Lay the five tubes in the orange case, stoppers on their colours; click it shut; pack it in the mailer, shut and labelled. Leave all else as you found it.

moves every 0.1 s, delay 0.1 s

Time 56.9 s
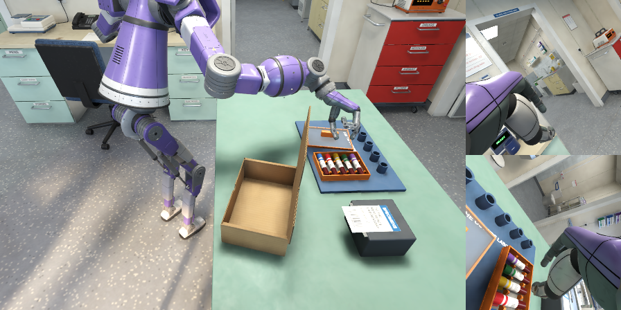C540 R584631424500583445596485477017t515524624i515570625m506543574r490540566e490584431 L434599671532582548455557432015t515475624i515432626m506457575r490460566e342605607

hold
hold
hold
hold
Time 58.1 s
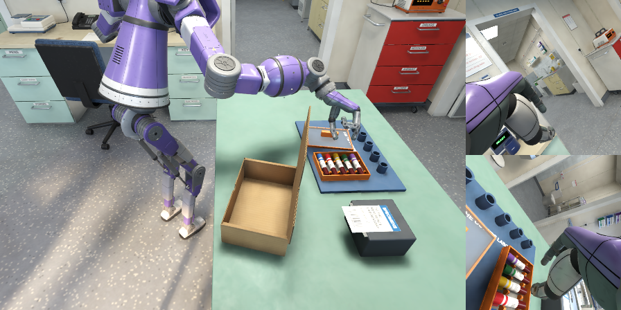C540 R584631424500583445596485477026t515519626i516578627m506543583r490540566e490584431 L434599671532582548455557432015t515475624i515432626m506457575r490460566e342605607

Rt500479497i506518497m500556525
Ri505508498m502534506
Ri503504499m502517499
hold
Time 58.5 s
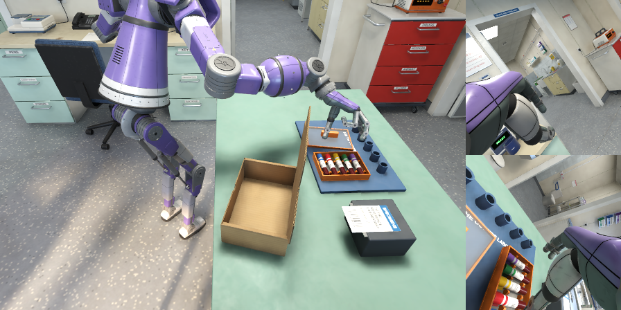C540 R584631424500583445596485477096t515489623i522604625m505600626r490540566e490584431 L434599671532582548455557432015t515475624i515432625m506457575r490460566e342605607

hold
hold
hold
R501502510505516496500t500509501i500496501m500495500
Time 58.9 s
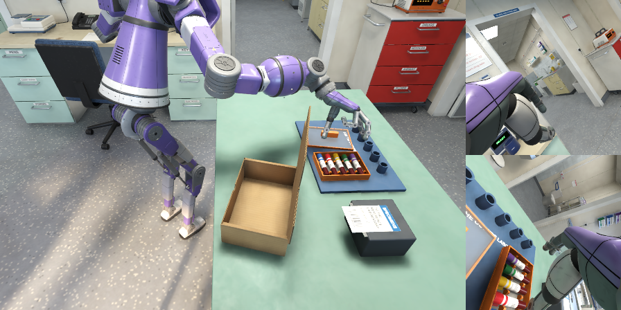C540 R584631424500583445596485477096t515488623i524606624m506606625r490540566e490584431 L434599671532582548455557432015t515475624i515432626m506457575r490460566e342605607

R502504521511531491500t500515501i500490501m500489500
R503505527513537489500t500516501i500488501m500487500
R502505526512538489500t500513500m500487500e533505524
R501504525512538489500t500513500i500492499m500488500e532501524
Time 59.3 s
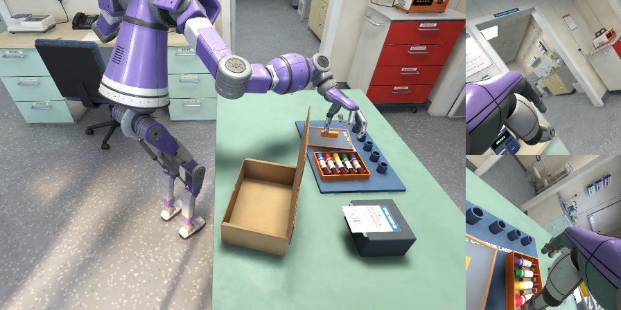C540 R584633431491590458579481442079t515501624i523595626m506596625r490540566e499588437 L434599671532582548455557432015t515475624i515432626m506457575r490460566e342605607

R501504524513537489500t500515500i500490499m500488500
R501505524513536489500t500515500i500490499m500488500
R501505525513537489500i500488500m500488500
R500505525513537489500t500502500i500487500m500489500
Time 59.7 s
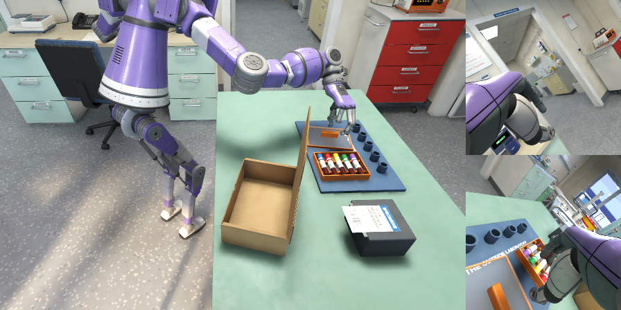C540 R585635441489597478539484409053t515516624i523585625m506583625r490540566e511590447 L434599671532582548455557432015t515475624i515432625m506457575r490460566e342605607

R499505524512535490500t500501500m500495500
R500503515508522494500t500501500i500495500m500497500
Rt500500499i500501500
R500500500t500505499i500498500m500496499r500500499
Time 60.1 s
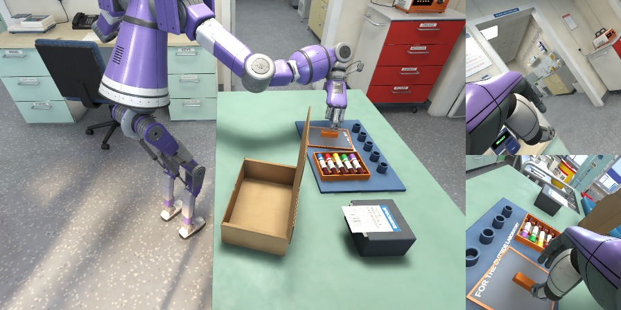C540 R585637453499600500485500401035t515522624i523571625m506572625r490540566e517595457 L434599671532582548455557432015t515475624i515432626m506457575r490460566e342605607

Rt499500500i501500500m500499500r500499500
Rt500505500i500497500m500498500r500500499
Rt500499501i500499501m500501501r500500501
Rt500503500i500498500m500498500r500501500
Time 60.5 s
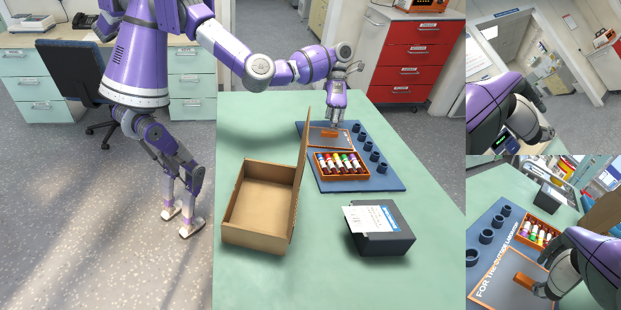C540 R585637453499600500484500401031t515524624i524571625m506569625r490540566e517595457 L433599671532582548455557432015t515475624i515432626m506457575r490460566e342605607

Rt500498500i500501500m500501500r500500501
Ri500501500
Ri500501500
hold
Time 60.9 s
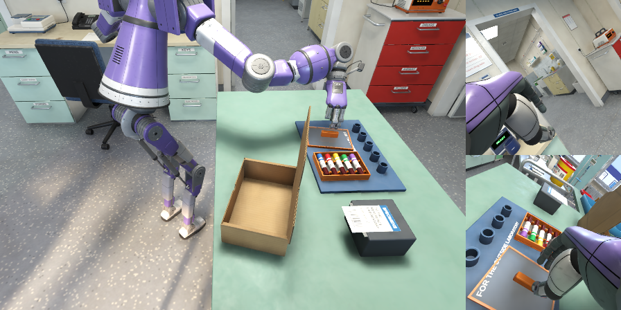C540 R585637453499600500485500401030t515525624i524570625m506570625r490540566e517595457 L434599671532582548455557432015t515475624i515432626m506457575r490460566e342605607

hold
hold
hold
hold
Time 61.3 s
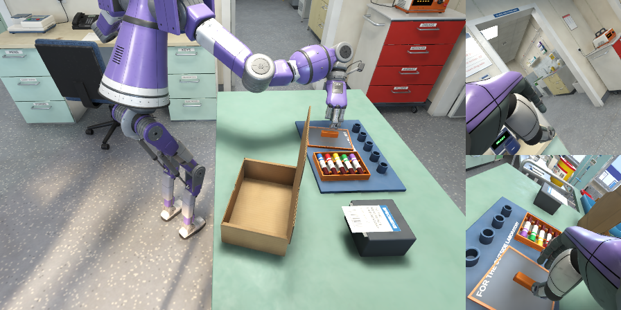C540 R585637453499600500485500401031t515524624i524570625m506570625r490540566e517595457 L434599671532582548455557432015t515475624i515432626m506457575r490460566e342605607

R500502500
R500510500t500501500i500499500
R500519500t500505499i500497499m500497499r500500498
R500523500t500500501i500499500m500499500r500500499
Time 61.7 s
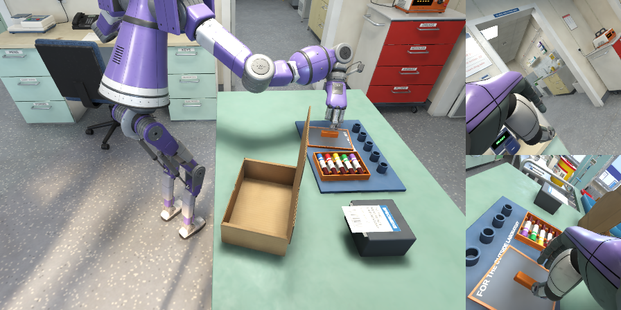C540 R585639453499600500485500401031t515524624i524570625m506570625r490540566e517595458 L433599671532582548455557432015t515475624i515432626m506457575r490460566e342605607

R500522500t500504500i500498500m500498500
R500518500t500499501i500500501r500500501e498504502
R500512500t500504500i500496500m500496500e499501501
R500506500t500504500i500495500m500496500
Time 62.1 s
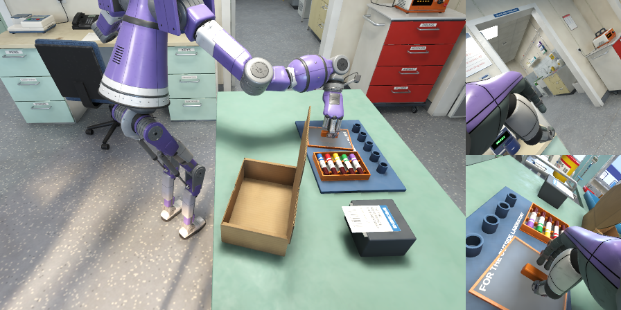C540 R585648453499600500485500401026t515527624i524568625m506568625r490540565e516598460 L434599671532582548455557432015t515475624i515432626m506457575r490460566e342605607

Rt500505500i500494500m500496500
Rt500504500i500495500m500496500
Rt500504500i500495500m500496500
Rt500504500i500494500m500496500
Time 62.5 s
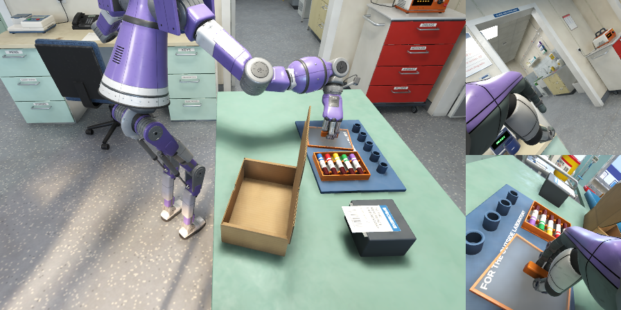C540 R585649453499600500485500401017t515531624i524562626m506563625r490540566e516599460 L434599671532582548455557432015t515475624i515432625m506457575r490460566e342604607

Rt500505500i500495500m500496500
Rt500499500i500499500m500496501
R500499500m500495500
R500496500t500506498i499495498m500499499
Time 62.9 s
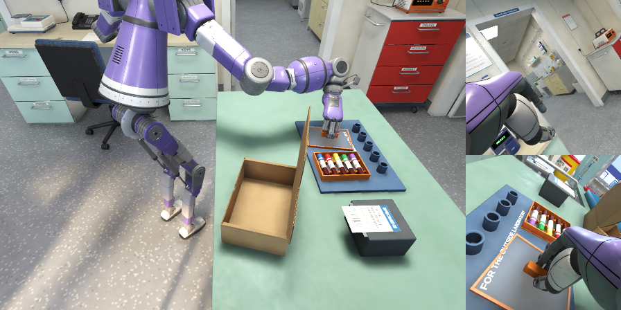C540 R585649453499600500485500401011t515533625i524559626m506559626r490540566e516599460 L433599671532582548455557432015t515475624i515432626m506457575r490460566e342604607

R500484500t501512497i499493498m500499498r500500498
R500473497t501517496i499493498m500498498r500500497
R500473485500498500500t502514496m499495498
R499479471500497500500i498493497m499494497r500500497
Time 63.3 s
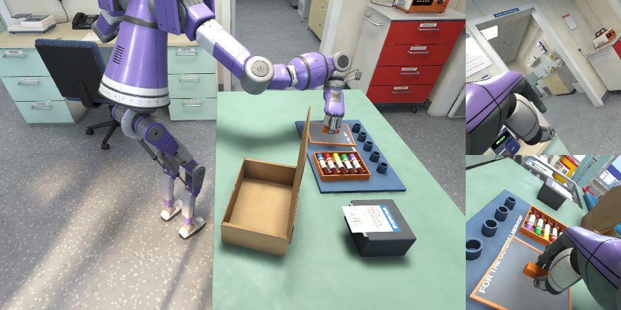C540 R585643452500600500485500401010t514534625i524558626m507560625r490540564e516596458 L434599671532582548455557432015t515475624i515432626m506457575r490460566e342604607

R498486459500495500500i498492497r500500497
R498492453500494500500
R498496451499494500500m500495498r500500497
R498500451499494500500
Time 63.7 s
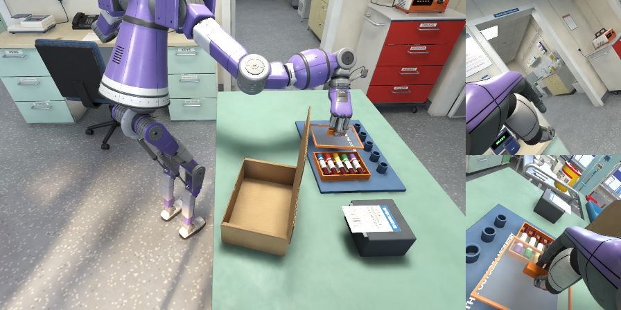C540 R584636436500600501492501400009t514534625i524558626m506559625r490540561e512592450 L434599671532582548455557432015t515475624i515432625m506457575r490460566e342604607

R498503451500494500500r500501497
R498504456500494499500
R498504473
R499502491499499500500r500501498
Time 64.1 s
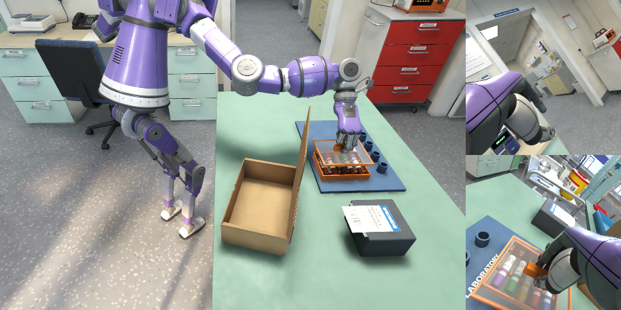C540 R583637418499600501500501400009t515534625i524558626m506559625r490541558e507591444 L434599671532582548455557432015t515475624i515432626m506457575r490460566e342604607

hold
hold
R502508505494503501500
R504514507490506502500
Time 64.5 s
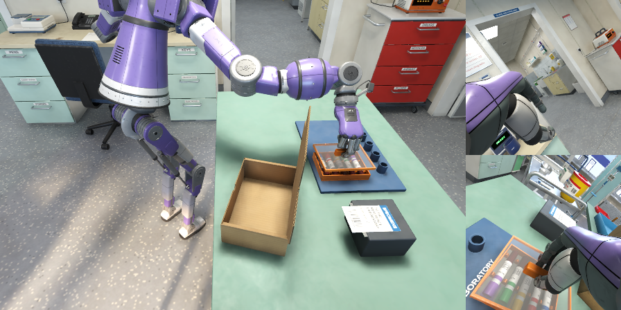C540 R583637413500600500502500400009t515534625i524558626m506559625r490542556e507591444 L434599671532582548455557432015t515475624i515432626m506457575r490460566e342604607

R504512505493504501500
R501508502497502500500
R497505498
R496502496
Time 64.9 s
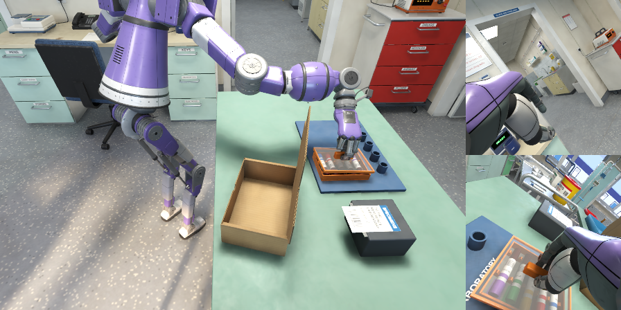C540 R584642415498599490496490401009t515534625i524558626m506559625r490542556e510591447 L434599671532582548455557432015t515475624i515432626m506457575r490460566e342604607

R497502497502500499500e495499495
R499503498504500498500
R500504499504500497500
R499505500503500497500
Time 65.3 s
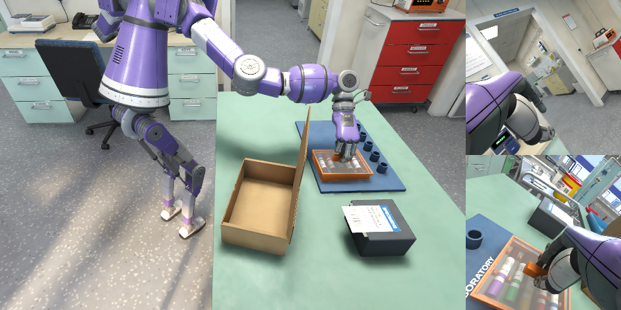C540 R583643414499600492496492400009t515534625i524558626m506559625r490542556e509591446 L434599671532582548455557432015t515475624i515432626m506457575r490460566e342604607

R499503500502500498500
hold
hold
hold
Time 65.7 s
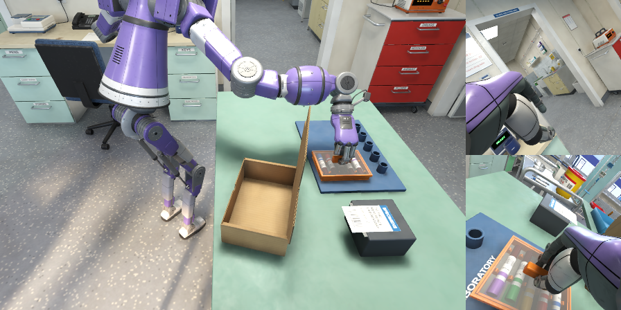C540 R583645414502600496496496400009t515534624i524558626m506559625r490542556e507593445 L434599671532582548455557432015t515475624i515432625m506457575r490460566e342604607

hold
hold
R501507500t504514495i498491497m500493497r500501500
R501514501t504517494i498490496m499492496
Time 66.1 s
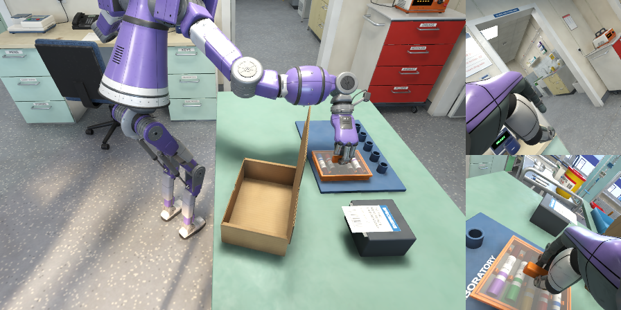C540 R583645414502600496496496400009t515534624i524558626m506559625r490542556e507593445 L434599671532582548455557432015t515475624i515432626m506457575r490460566e342604607

R500517501t504518494
R500520500t502518494i498490497m499493497
R499520500
R499518500
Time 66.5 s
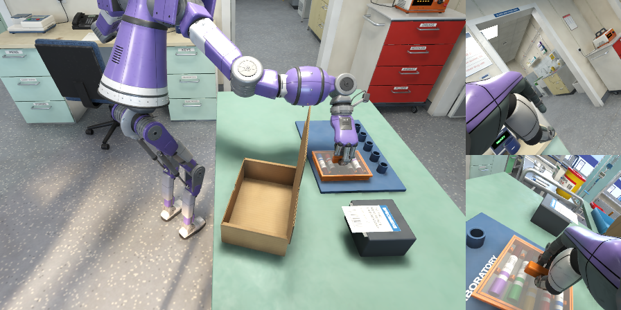C540 R583646414503600495496495400008t514535624i524558625m506559624r490543556e508593447 L433599672532582548455557432015t515475624i515432626m506457575r490460566e342604607

R499509499
R499500499
R499493500
R499486500
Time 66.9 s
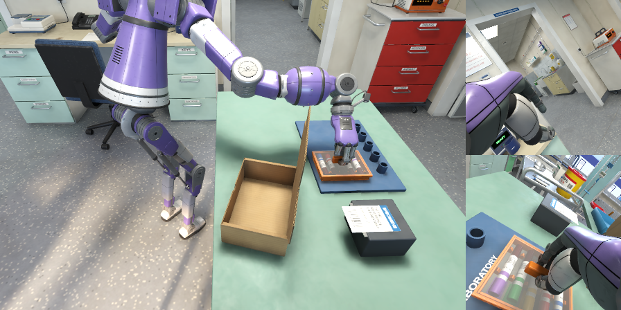C540 R583646414503600496496496400008t513536624i524558626m506560624r490543556e508593446 L433599671532582548455557432015t515475624i515432626m506457575r490460566e342605607

R500481500
R500483501
R500490501
hold
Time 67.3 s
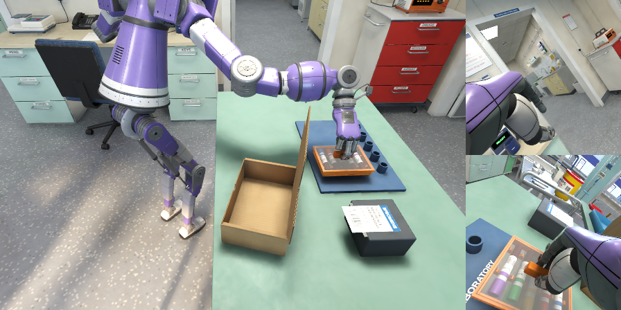C540 R583639414502600496496496400009t514535624i524558626m506560625r490543556e507591445 L433599671532582548455557432015t515475624i515432626m506457575r490460566e342604607

hold
hold
R500499500
Re500512508
Re501521515
